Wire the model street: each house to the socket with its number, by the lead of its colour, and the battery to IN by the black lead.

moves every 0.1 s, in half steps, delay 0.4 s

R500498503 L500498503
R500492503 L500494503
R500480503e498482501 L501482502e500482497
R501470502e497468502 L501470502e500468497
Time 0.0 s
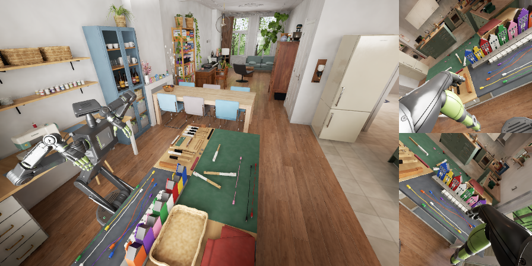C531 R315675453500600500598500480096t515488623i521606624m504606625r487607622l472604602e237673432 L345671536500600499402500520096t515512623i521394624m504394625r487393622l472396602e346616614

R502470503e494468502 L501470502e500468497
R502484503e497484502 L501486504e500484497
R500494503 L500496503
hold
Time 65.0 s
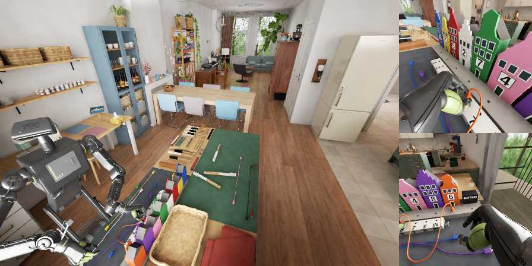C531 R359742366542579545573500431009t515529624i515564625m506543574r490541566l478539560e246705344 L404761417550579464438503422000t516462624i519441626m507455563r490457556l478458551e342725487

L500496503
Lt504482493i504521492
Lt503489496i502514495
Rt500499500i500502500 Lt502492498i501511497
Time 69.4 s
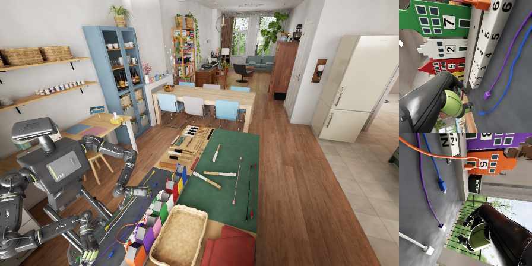C531 R348755353472562427594500465011t515528624i516565625m506543574r490541566l478539560e279703353 L401753467520562576403501525012t515472625i515434625m506456574r490459566l479461559e363703511

hold
hold
hold
R498506504 L498508504
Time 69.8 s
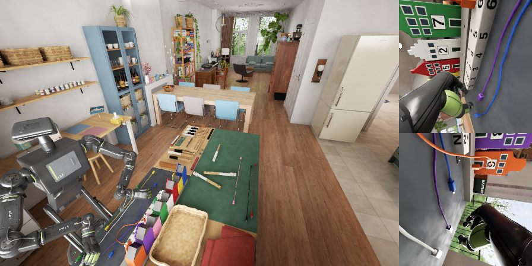C531 R348760353472561426594500465011t515528624i516565625m506543574r490541566l478539560e279706354 L401758467520562576403500525012t515472625i515434625m506456574r490459566l479461559e361706510

R497518505500498500500 L499518508e499502498
R497530505500496500500 L499528511500498500500
R497534505500496500500 L501532512
R495530504 L499532508500498500500
R497522502500498500500e504504505 L500526503
R498516501 L497518500
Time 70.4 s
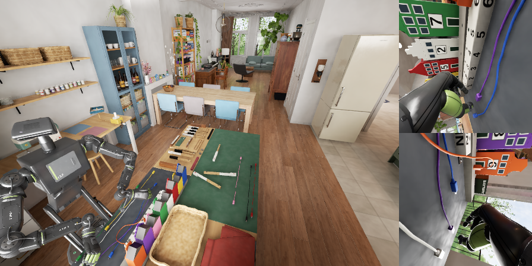C531 R347762354473562426594500465011t515528624i516565625m506543574r490541566l478539560e279706355 L400760468520562576403499525012t515472625i515434625m506456574r490459566l479461559e361706510

R500508500 L498510501
R498504501
hold
R498502501 Li500501500
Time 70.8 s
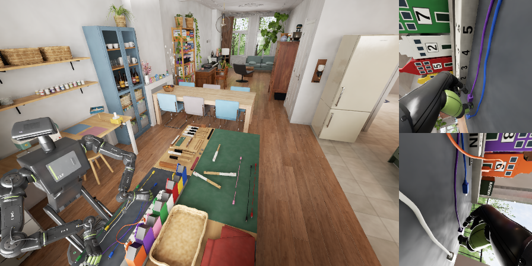C531 R347768354474562426594500467011t515528624i516565625m506543574r490541566l478539560e279709356 L401767469518562577403499524012t515472625i515434625m506456574r490459566l479461559e360709509

hold
Rt502500500 Lt502500500
Rt502500501i499500501
hold
